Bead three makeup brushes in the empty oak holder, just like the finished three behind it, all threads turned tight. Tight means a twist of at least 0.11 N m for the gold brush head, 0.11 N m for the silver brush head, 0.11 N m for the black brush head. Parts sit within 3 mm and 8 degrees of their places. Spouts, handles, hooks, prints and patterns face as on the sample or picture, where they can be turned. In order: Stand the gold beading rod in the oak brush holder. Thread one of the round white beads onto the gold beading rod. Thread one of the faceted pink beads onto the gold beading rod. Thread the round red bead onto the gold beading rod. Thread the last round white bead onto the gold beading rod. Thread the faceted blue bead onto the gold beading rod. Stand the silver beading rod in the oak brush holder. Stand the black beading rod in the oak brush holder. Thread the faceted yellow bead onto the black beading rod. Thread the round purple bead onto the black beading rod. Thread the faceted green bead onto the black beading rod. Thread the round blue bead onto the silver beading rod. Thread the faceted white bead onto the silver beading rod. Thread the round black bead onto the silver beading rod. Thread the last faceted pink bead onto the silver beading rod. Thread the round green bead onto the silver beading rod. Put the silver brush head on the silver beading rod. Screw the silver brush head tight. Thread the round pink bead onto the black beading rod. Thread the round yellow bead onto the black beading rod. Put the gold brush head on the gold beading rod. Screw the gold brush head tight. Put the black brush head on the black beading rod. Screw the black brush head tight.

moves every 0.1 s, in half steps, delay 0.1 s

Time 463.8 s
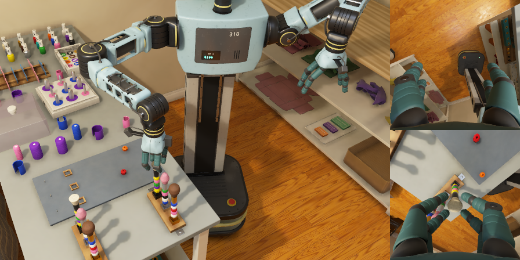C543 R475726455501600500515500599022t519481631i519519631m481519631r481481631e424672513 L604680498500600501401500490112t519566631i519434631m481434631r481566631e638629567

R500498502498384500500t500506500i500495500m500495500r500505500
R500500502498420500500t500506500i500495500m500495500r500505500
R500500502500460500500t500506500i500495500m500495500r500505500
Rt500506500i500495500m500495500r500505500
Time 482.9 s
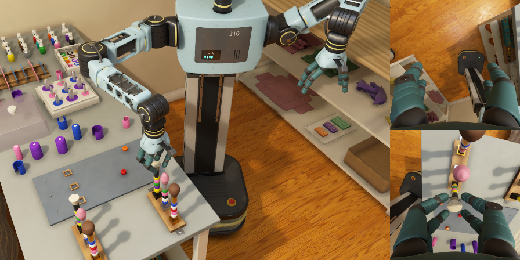C543 R475727455500600500433500426021t519481631i519519631m481519631r481481631e425671513 L604680498500600501401500490112t519566631i519434631m481434631r481566631e638629567

R500498502500376500500
R500500502500374500500
R500498502500374500500e502500498
R500498502500374500500
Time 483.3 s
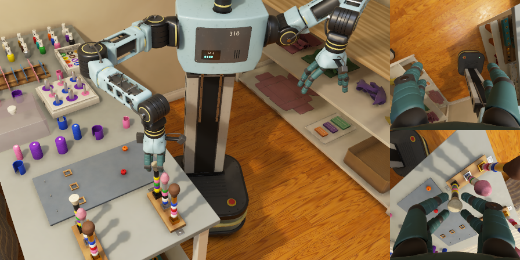C543 R475727455499600500505500400021t519481631i519519631m481519631r481481631e425671513 L604680498500600501401500490112t519566631i519434631m481434631r481566631e638628567

R500498502500374500500
R500500502500374500500
R498500502500374500500e502496500
R498500502500374500500
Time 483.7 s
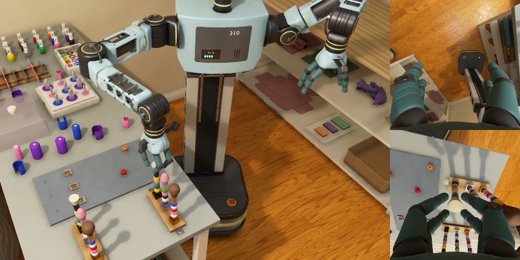C543 R475727455500600500574500433021t519481631i519519631m481519631r481481631e425671513 L604680498500600501401500490112t519566631i519434631m481434631r481566631e638628567

R500498502500374500500
R500496502500374500500
R500498502500376500500
R500500502500376500500e502498498
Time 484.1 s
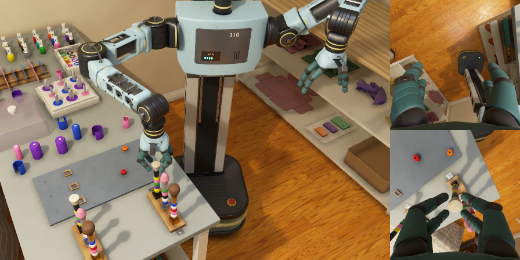C543 R475727455500600500600500505021t519481631i519519631m481519631r481481631e424671513 L604680498500600501400500490112t519566631i519434631m481434631r481566631e638629567

R500500502500374500500
R500500502500374500500
R500500504498374500500
R500498502498374500500e502502498
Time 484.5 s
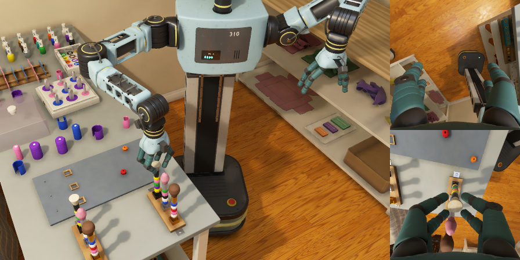C543 R475727455500600500568500574021t519481631i519519631m481519631r481481631e424672513 L604680498500600501401500490112t519566631i519434631m481434631r481566631e638629567

R500498502498374500500
R500498502500374500500t500504500i500495500m500496500r500504500
R500498504500374500500e502500498
R500500502500382500500t500504500i500495500m500495500r500504500
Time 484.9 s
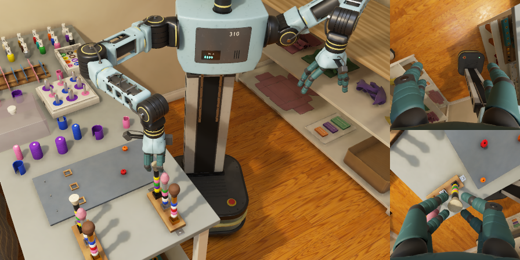C543 R475727455501600500496500600020t519482631i519518631m481518631r481482631e424672513 L604680498500600501401500490112t519566631i519434631m481434631r481566631e638629567

R500500502500418500500t500504500i500495500m500495500r500504500
R500502502t500504500i500495500m500496500r500504500
R500500502498488500500t500504500i500495500m500495500r500504500
R500502502498504500500t500504500i500495500m500495500r500504500
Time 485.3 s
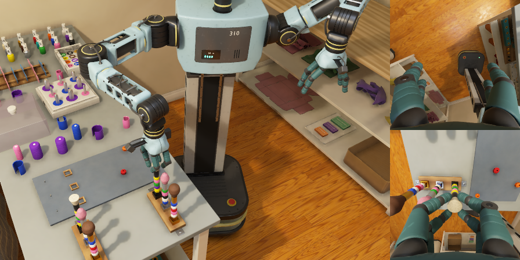C543 R475727455501600501444500583008t519488631i519512631m481512631r481487631e425672513 L604680498500600501401500490112t519566631i519434631m481434631r481566631e638628567

R498500502500544500500t500504500i500495500m500495500r500504500
R498500502500586500500t500504500i500495500m500495500r500504500e502494500
R500498502500614500500t500499500m500500499r500504500
R500498502500624500500t500501500i500499500m500498500r500501500
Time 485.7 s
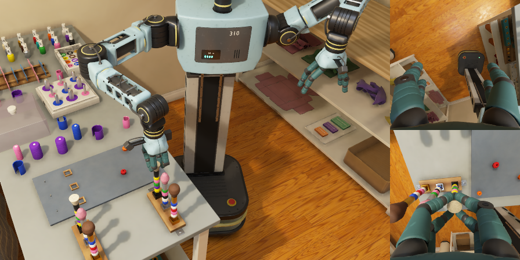C543 R475727455501600500464500593000t519492631i519506631m481508631r481491631e424672513 L604680498500600501401500490112t519566631i519434631m481434631r481566631e638628567

R500498502500626500500t500505498i500494497m500493497r500505498
R500498502500626500500t500508497i500489495m500488495r500510496
R500498502500626500500t500509496i500487493m500486493r500512494e502498498
R500498504500626500500
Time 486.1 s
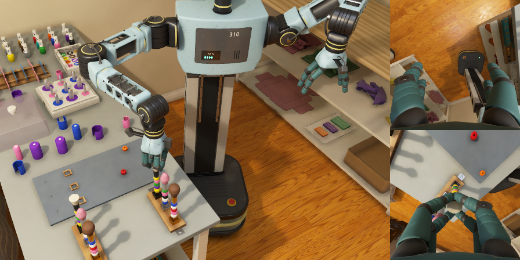C543 R475727455500600500540500592000t519492631i519505631m481506631r481493631e424672513 L604680498500600501401500490112t519566631i519434631m481434631r481566631e638629567

R500498504500626500500
R500498502500626500500e504494498
R500498502500626500500i500488494
R500498502500626500500
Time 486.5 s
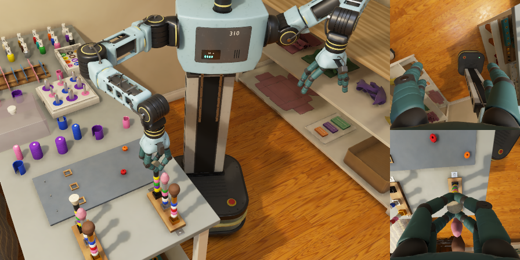C543 R475727456500600499593500537000t519493630i519504631m481505630r481494630e424672513 L604680498500600501401500490112t519566631i519434631m481434631r481566631e638628567

R500498502500626500500
R500498502500624500500
R500498502500624500500e502498498
R500498502500626500500
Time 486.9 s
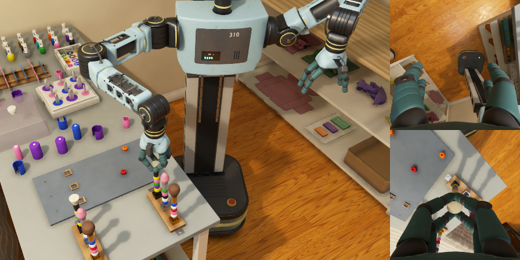C543 R475727455499600500592501461000t519493630i519504631m481505630r481493630e425672513 L604680498500600501400500490112t519566631i519434631m481434631r481566631e638629567

R500498502500626500500
R500500502498626500500e502494500
R498500502498626500500
R498498502498626500500
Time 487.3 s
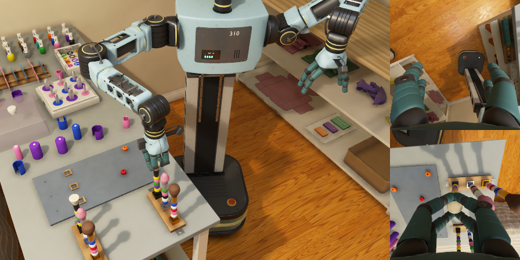C543 R475727455499600500538501408000t519493630i519504631m481505630r481494630e425671513 L604680498500600501401500490112t519566631i519434631m481434631r481566631e638629567

R498496502500626500500
R500498502500626500500
R500498504500626500500e502494498
R500498504500626500500
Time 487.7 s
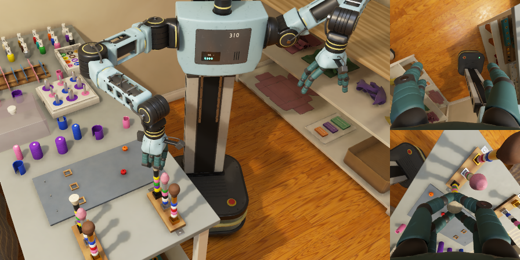C543 R475727455499600501462500408000t519493630i519504631m481505630r481494630e425671513 L604680498500600501400500490112t519566631i519434631m481434631r481566631e638630567

R500498502498626500500
R500500502498626500500
R500498502500626500500
R500500502500618500500e504498496
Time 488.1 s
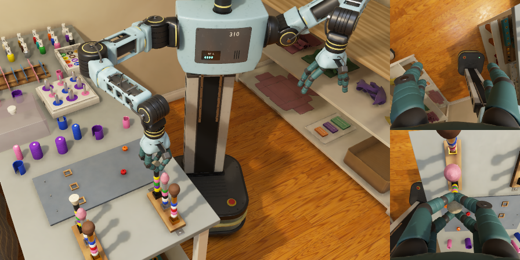C543 R475727455500600500408500462000t519493630i519504631m481505630r481494630e425671513 L604680498500600501401500490112t519566631i519434631m481434631r481566631e638629567

R500504502500582500500t500503498i500494496m500494497r500505497
R500510502t500495500i500506500m500505500r500495500
R500508502500512500500t500489501i500514501m500513501r500489501
Rt500489501i500514501m500513501r500489501
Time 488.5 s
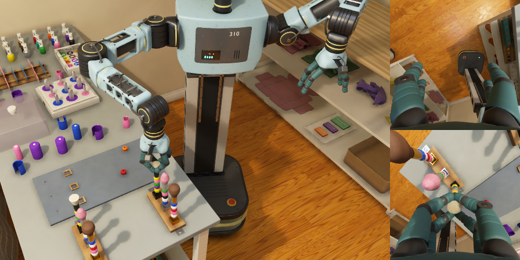C543 R475728455500600501401500516000t519492630i519506630m481506630r481492630e425671513 L604680498500600501401500490112t519566631i519434631m481434631r481566631e638629567

hold
hold
Rr500498500
hold
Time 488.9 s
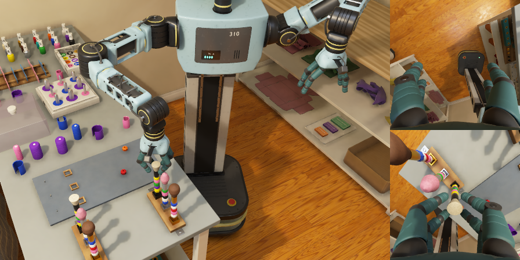C543 R475729455500600501401500517022t519481631i519519631m481519631r481481631e425671513 L604680498500600501401500490112t519566631i519434631m481434631r481566631e638629567

R500492504
R500486504498494500500
R500486502498458500500
R500492502500416500500
R500498502500386500500
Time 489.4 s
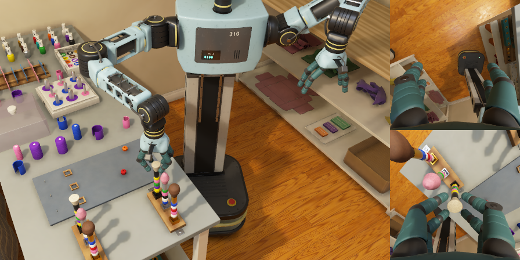C543 R475727456500600500401500514023t519481631i519519631m481519631r481481631e424671513 L604680498500600501401500490112t519566631i519434631m481434631r481566631e638629567

R500500502500376500500e504500496
R500500502500374500500
R500498502500374500500
R500498502500374500500
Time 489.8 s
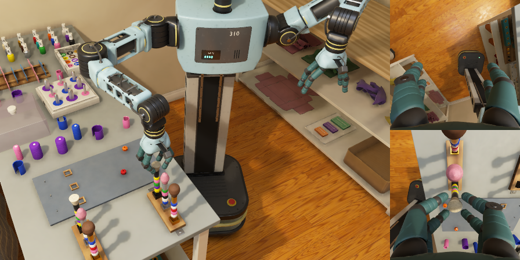C543 R475727455500600500420500440023t519481631i519519631m481519631r481481631e425671513 L604680498500600501401500490112t519566631i519434631m481434631r481566631e638628567

R500498502500374500500e502496500
R498500502500374500500
R500498502500376500500
R500498502500376500500
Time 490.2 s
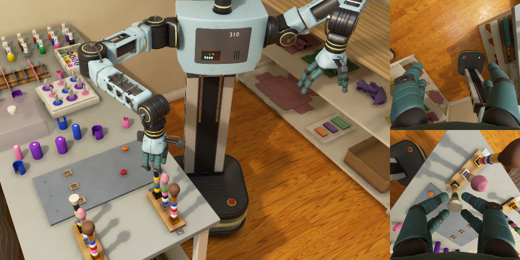C543 R475727455500600500486500401023t519481631i519519631m481519631r481481631e425671513 L604680498500600501400500490112t519566631i519434631m481434631r481566631e638629567

R500498502500374500500e502498498
R498500502500374500500
R498500502500374500500
R500500504500374500500
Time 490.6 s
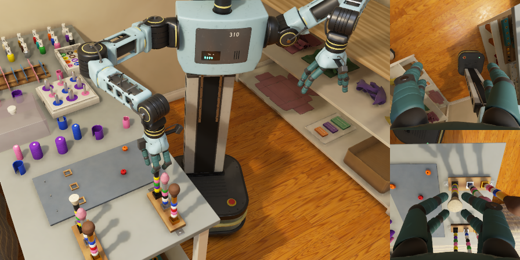C543 R475727455500600500559500419023t519481631i519519631m481519631r481481631e425671513 L604680498500600501401500490112t519566631i519434631m481434631r481566631e638629567

R500498502500374500500
R500498502500374500500e504498496
R500498502500376500500
R500500502500376500500
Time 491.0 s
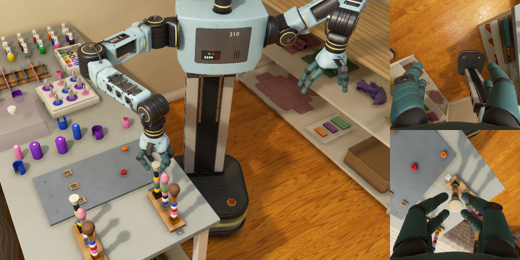C543 R475727455500600500599500485023t519481631i519519631m481519631r481481631e424672513 L604680498500600501401500490112t519566631i519434631m481434631r481566631e638629567

R500500502500374500500
R500500502498374500500e502498498 Le496500498
R500498502498374500500
R500498504498374500500
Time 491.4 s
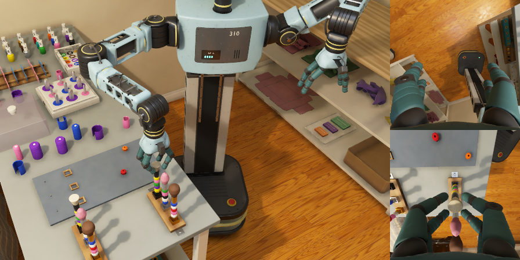C543 R475727455500600500581500559023t519481631i519519631m481519631r481481631e424672513 L604680498500600501401500490112t519566631i519434631m481434631r481566631e638628567

R500498504500374500500
R500500502500374500500
R500498502500376500500t500505500i500495500m500495500r500505500e504500496
R500498502500376500500
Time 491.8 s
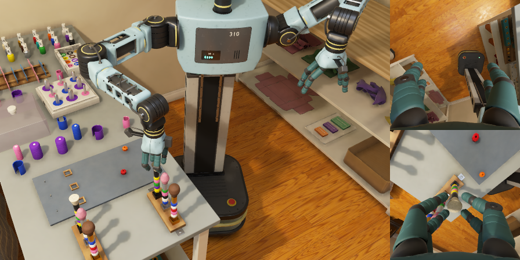C543 R475727456501600500516500599023t519481631i519519631m481519631r481481631e424672513 L604680498500600501401500490112t519566631i519434631m481434631r481566631e638629567

R500498502498382500500t500505500i500494500m500495500r500505500
R500500502498418500500t500505500i500494500m500495500r500505500
R500502502498458500500t500505500i500495500m500495500r500505500
Rt500505500i500494500m500495500r500505500
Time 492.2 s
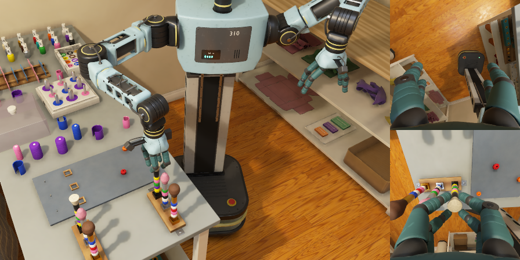C543 R475727455501600500449500586010t519487631i519513631m481514631r481487631e424672513 L604680498500600501401500490112t519566631i519434631m481434631r481566631e638628567

R498502502500506500500t500505500i500494500m500495500r500505500
R498500502500544500500t500505500i500494500m500494500r500505500e502494500
R500500502500586500500t500505500r500505500
R500498502500614500500t500504498i500494497m500494497r500505498
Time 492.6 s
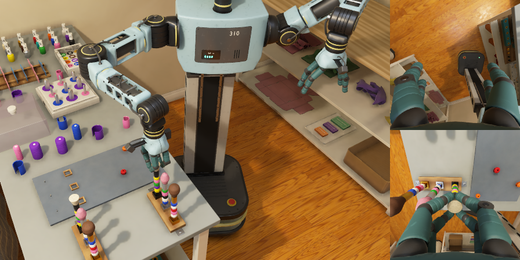C543 R475728455501600500451500587000t519492632i519507632m481508632r481492631e424672513 L604680498500600501401500490112t519566631i519434631m481434631r481566631e638628567

R500498502500624500500t500507497i500489495m500490495r500509496
R500498502500624500500t500510495i500484492m500485492r500515493e502498498
R500498502500626500500m500486493
R500498502500626500500
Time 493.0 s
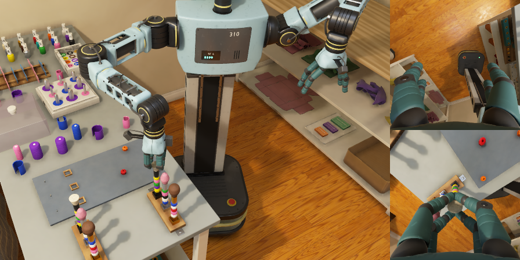C543 R475728455500600500521500598000t519494631i519506631m481506631r481494631e424672513 L604680498500600501401500490112t519566631i519434631m481434631r481566631e638628567

R500500502500626500500r500513494e504496498
R500498502500626500500
R500498502500626500500
R500498502500626500500
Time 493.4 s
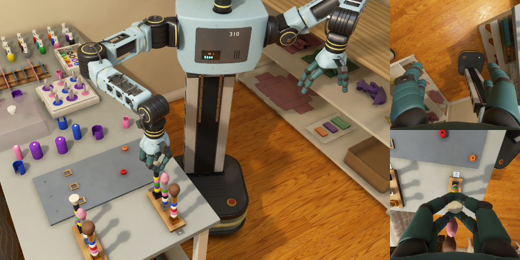C543 R475728455500600499584501554000t519494631i519506631m481506631r481495631e424672513 L604680498500600501401500490112t519566631i519434631m481434631r481566631e638629567

R500498504500626500500e502498498
R500498504500626500500
R500498502500626500500
R500498502500626500500e502496500
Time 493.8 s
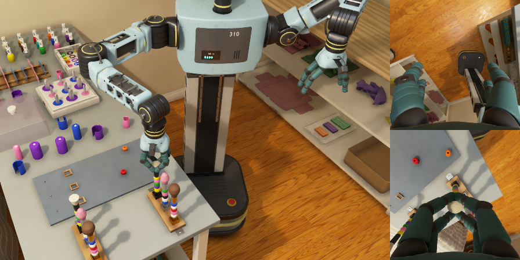C543 R475727456499600500598501479000t519494631i519506631m481506631r481495631e425672513 L604680498500600501401500490112t519566631i519434631m481434631r481566631e638628567

R500498502500626500500
R500498502498626500500
R498498502498626500500
R498498502498626500500e500496500
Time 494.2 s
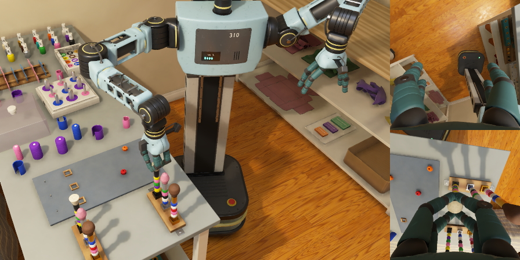C543 R475727455499600500555501416000t519494631i519506631m481506631r481495631e425671513 L604680498500600501401500490112t519566631i519434631m481434631r481566631e638629567

R500498502500626498500
R500498502500626498500
R500500502500626500500
R500500502500626500500e504498496
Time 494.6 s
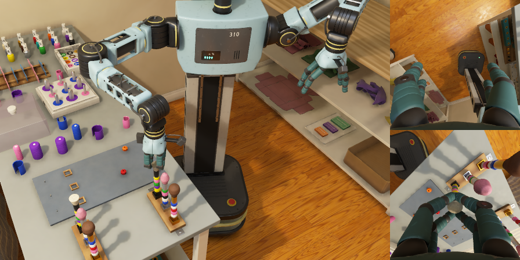C543 R475727455500600501480501402000t519494631i519506631m481506631r481495631e425671513 L604680498500600501401500490112t519566631i519434631m481434631r481566631e638629567

R500498502500626500500
R500498502500626500500
R498498502500626500500
R500498504500626500500e502496498
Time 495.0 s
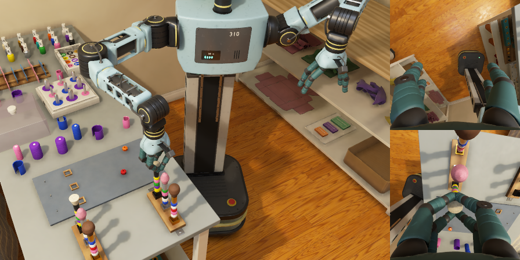C543 R475727455500600501416501445000t519494631i519506631m481506631r481495631e425671513 L604680498500600501401500490112t519566631i519434631m481434631r481566631e638628567

R500500504500618502500i500486493r500512494
R500504504498582502500t499504497i500492495m500492496r500506496
R500508502t499494499i500504499m500504499r500495499
R500510502500512500500t500488500i500513500m500512500r500487500
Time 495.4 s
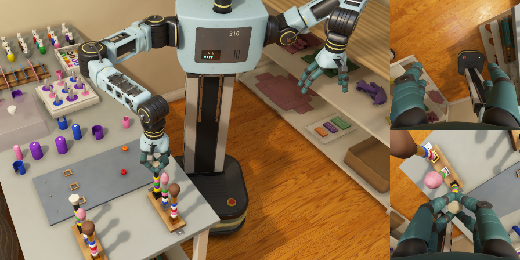C543 R475728456500600501401500512000t519494631i519505631m481506631r481495631e425671513 L604680498500600501401500490112t519566631i519434631m481434631r481566631e638628567

Rt500488501i500513501m500512501r500488501
Ri500511501m500509501r500490501
R500498502t500497500i500505500r500495500
Rr500498500
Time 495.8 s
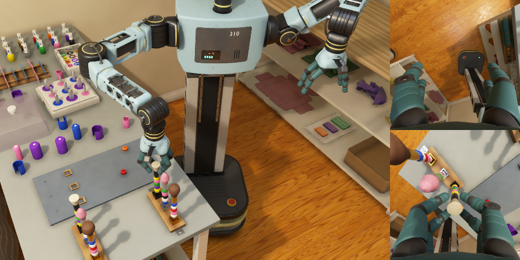C543 R475729455500600501402500517020t519482631i519517631m481517631r481483631e425671513 L604680498500600501401500490112t519566631i519434631m481434631r481566631e638628567

hold
hold
R500492502
R500488502500494500500
R500488502500458500500
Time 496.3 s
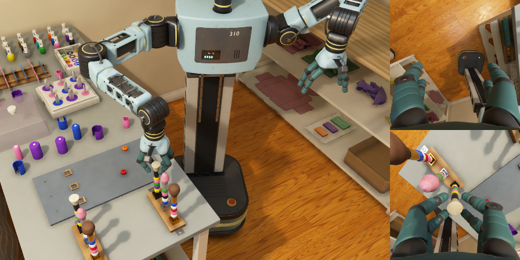C543 R475729455500600501401500517022t519481631i519519631m481519631r481481631e425671513 L604680498500600501401500490112t519566631i519434631m481434631r481566631e638628567

R500494502500418500500
R498498502500390500500e502500498
R498500502500380500500 Le500504496
R500498502500378498500e500500500
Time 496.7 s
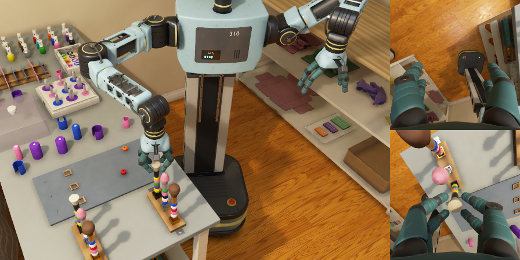C543 R475727455500600501403500477022t519481631i519519631m481519631r481481631e425671513 L604680498500600501401500490112t519566631i519434631m481434631r481566631e638628567

R500500502500378498500t500494500i500506500m500506500r500494500
R500498502500378500500m500507500
R500500502500378500500t500495500e502496500
R500500504500378500500
